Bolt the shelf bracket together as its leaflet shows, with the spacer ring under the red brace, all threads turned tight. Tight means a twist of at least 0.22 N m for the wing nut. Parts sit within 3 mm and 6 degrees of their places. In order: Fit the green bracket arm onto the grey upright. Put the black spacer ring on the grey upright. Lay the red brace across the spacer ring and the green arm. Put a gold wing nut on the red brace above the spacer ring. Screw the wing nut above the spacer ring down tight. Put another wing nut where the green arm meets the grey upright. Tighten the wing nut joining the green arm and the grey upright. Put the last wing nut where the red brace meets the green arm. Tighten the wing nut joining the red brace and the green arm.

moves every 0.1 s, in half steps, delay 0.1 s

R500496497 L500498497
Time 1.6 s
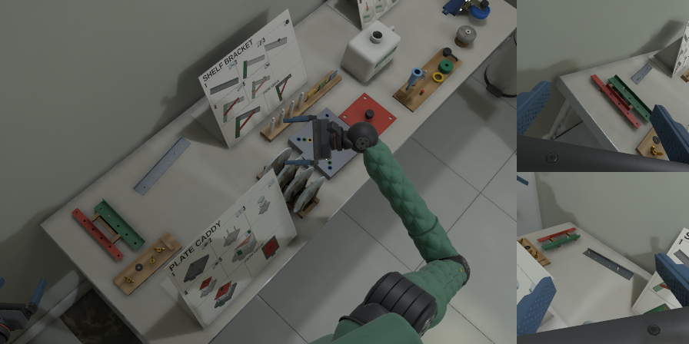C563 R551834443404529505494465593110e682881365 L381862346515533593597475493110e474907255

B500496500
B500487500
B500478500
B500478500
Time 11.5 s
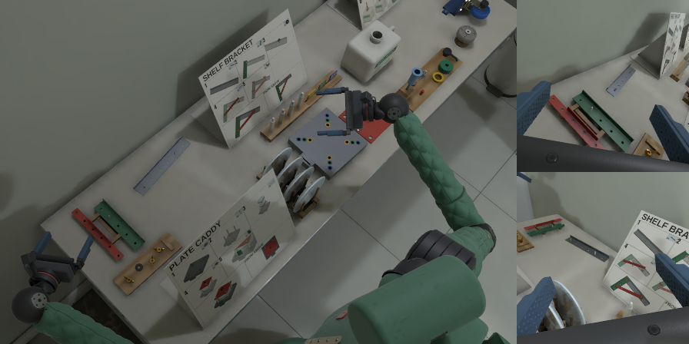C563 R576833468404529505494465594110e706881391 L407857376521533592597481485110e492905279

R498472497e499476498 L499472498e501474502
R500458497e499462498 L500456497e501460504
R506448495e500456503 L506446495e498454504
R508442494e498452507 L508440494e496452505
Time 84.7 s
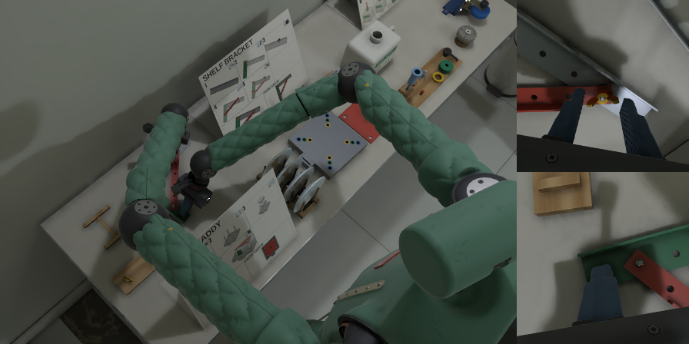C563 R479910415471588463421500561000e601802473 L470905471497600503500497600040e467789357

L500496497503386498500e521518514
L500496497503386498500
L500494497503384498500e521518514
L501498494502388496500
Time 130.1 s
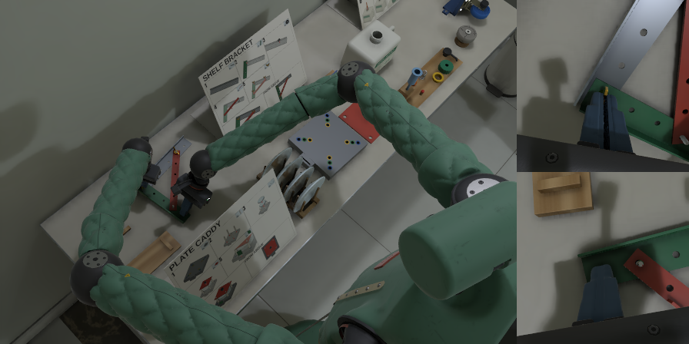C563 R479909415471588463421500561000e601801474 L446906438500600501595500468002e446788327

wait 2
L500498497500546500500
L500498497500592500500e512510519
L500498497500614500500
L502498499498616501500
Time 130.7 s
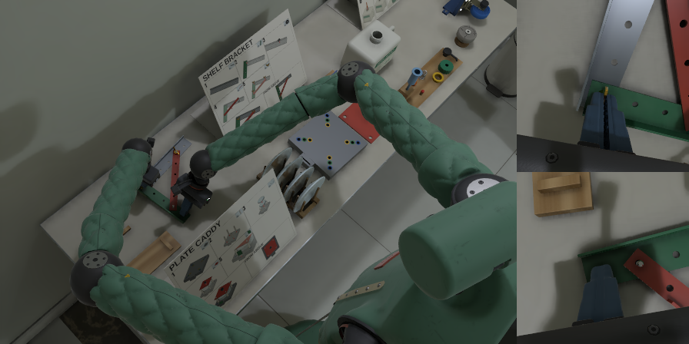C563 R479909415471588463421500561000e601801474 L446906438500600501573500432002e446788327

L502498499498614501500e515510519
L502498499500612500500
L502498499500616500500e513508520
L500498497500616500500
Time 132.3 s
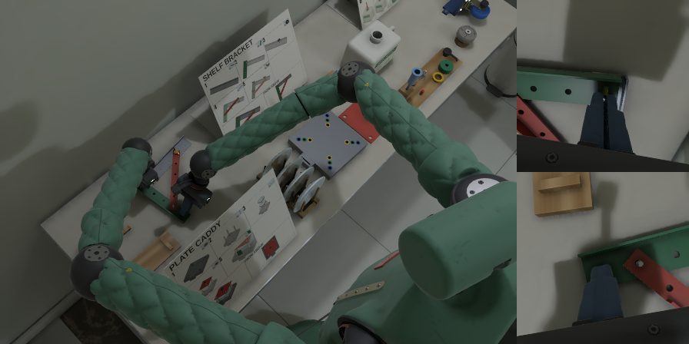C563 R479909415471588463421500561000e601801474 L446906438500600499451501587002e446785329

L500498497500616500500e512512516
L500498497500614500500
L500498497500612500500e513512513
L500498497502614499500
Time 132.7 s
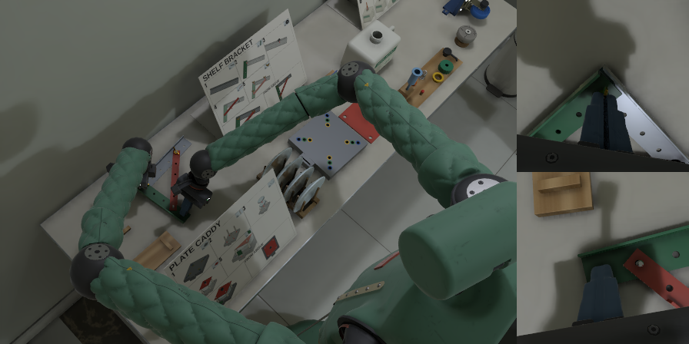C563 R479909415471588463421500561000e601801474 L446906438500600499522501598002e446785329

L500498497500616500500e512512516
L500498497500616500500
L502498499500614500500e512512516
L502498499500606500538
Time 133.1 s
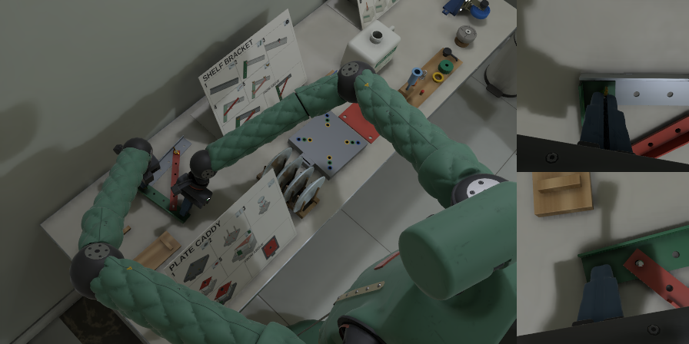C563 R479909415471588463421500561000e601801474 L446906438500600500592500540002e446784329

L500498497500568500500
L500498497500524500500
L502496499500504500500
hold
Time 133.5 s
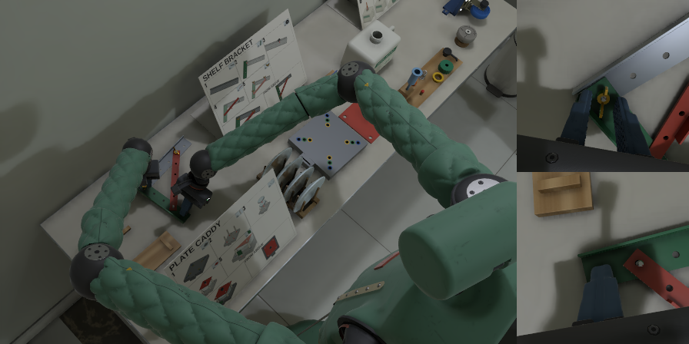C563 R479909415471588463421500561000e601801474 L446907438500600500599500510040e446785329

hold
hold
L500494497
L500494497500492500500
L502494499500454500500e512512516
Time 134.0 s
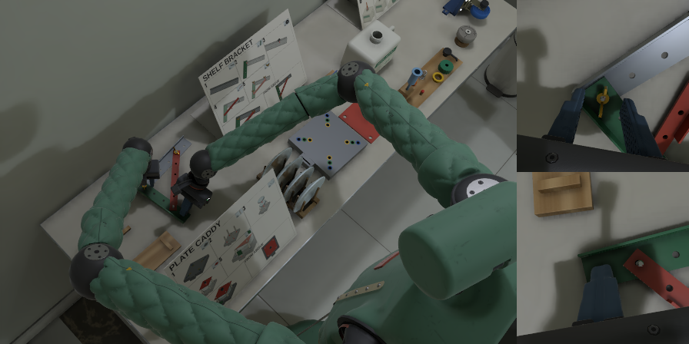C563 R479909415471588463421500561000e601801474 L446906438500600500599500516040e446784329

L502496499500412500500
L502496499500390500500e513516513
L500498497500388500500
L502496499501386502500e512514516
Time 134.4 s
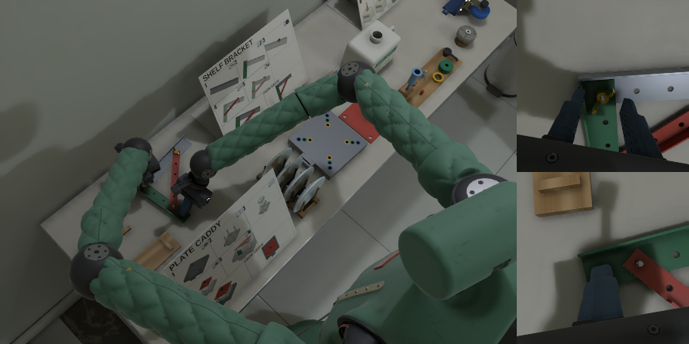C563 R479909415471588463421500561000e601801474 L446906438500600500559500581040e446785329

L500498497500386500500
L502496499500384500500e512516516
L502498496500386500500
L502496499498386501500e514516515
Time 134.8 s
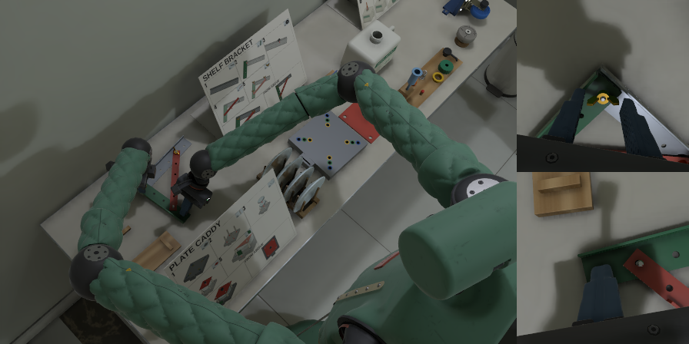C563 R479909415471588463421500561000e601801474 L447906438500600500489500599040e446785329

L500498497500386500500
L502496499500386500500e513516513
L502498496500386500500
L503496500500388500500e513516517
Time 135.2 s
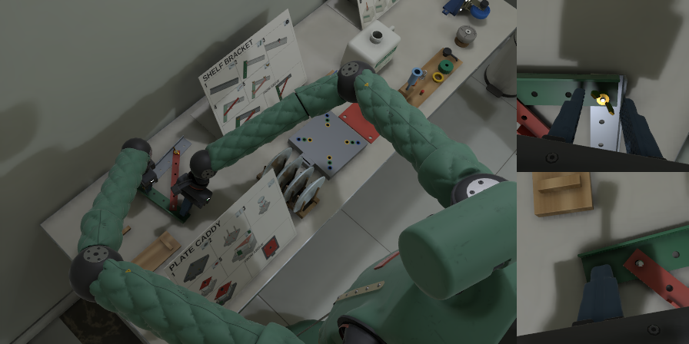C563 R479909415471588463421500561000e601801474 L446906438500600500419500559040e446785328

L503498498500386500500
L502496499500388500500e512516516
L500498497500386500500
L502496499500386500500e513516513
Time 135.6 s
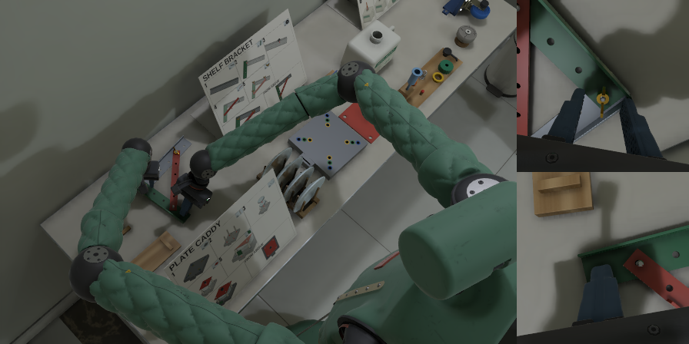C563 R479909415471588463421500561000e601801474 L446906438500600500402500479040e446786328

L503498498500386500500
L502496499500384500500e513516513
L500498497500384500500
L499496498500386500500e511516514
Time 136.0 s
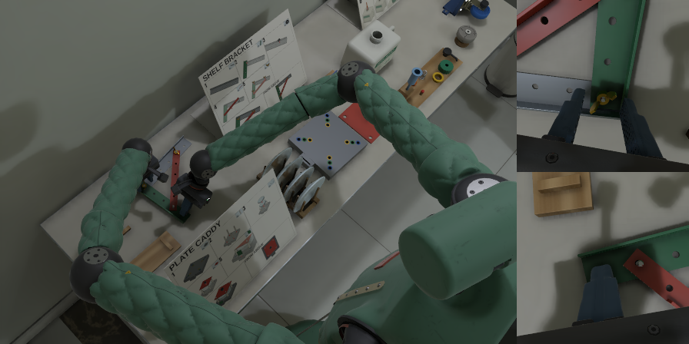C563 R479909415471588463421500561000e601801474 L446906438500600500451500413040e446786328

L502498499500388500500
L502494499501386502500e511516514
L502496496500384500500
L500496497500386500500e513518513
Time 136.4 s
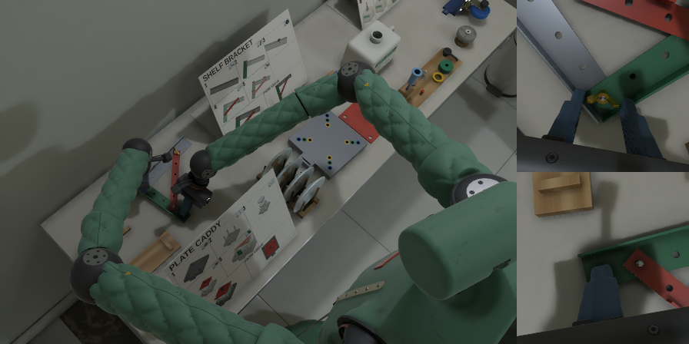C563 R479909415471588463421500561000e601801474 L446906438500600500530500405040e446787327

L502498499500384500500
L501496502500386500500e514516515
L502498499500394500478
L500498497500432500500
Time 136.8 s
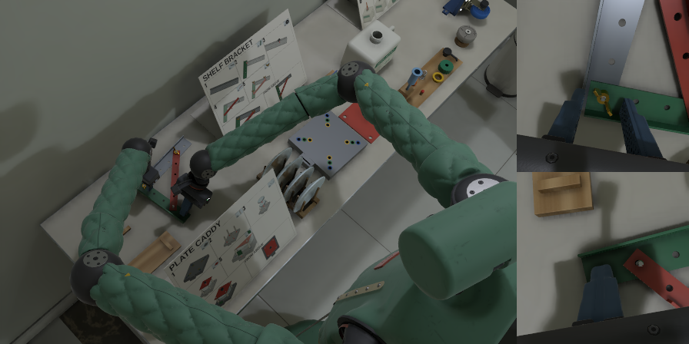C563 R479909415471588463421500561000e601801474 L446906439500600500590500457040e446788327

L502500496
hold
hold
L502496499501500502482
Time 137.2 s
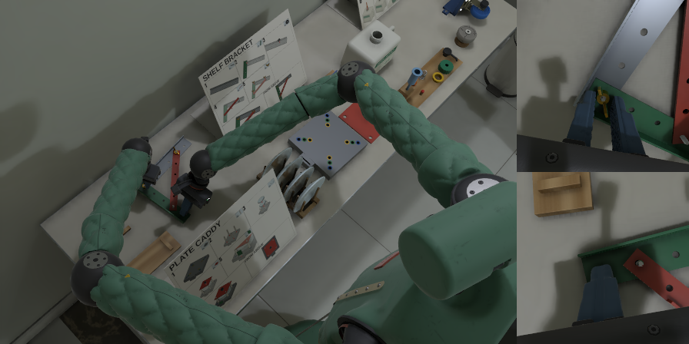C563 R479909415471588463421500561000e601801474 L446907438500600500595500468018e446789327

hold
hold
hold
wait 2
L500498497500544500500e513510520
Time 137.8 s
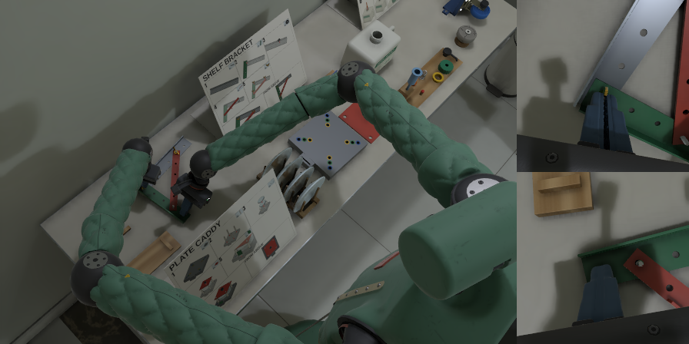C563 R479909415471588463421500561000e601801474 L446907438500600500595500468002e446789326

L500498497500590500500
L500498497500608500500e512510519
L500498497500610500500
L502498499500610500500e513510520
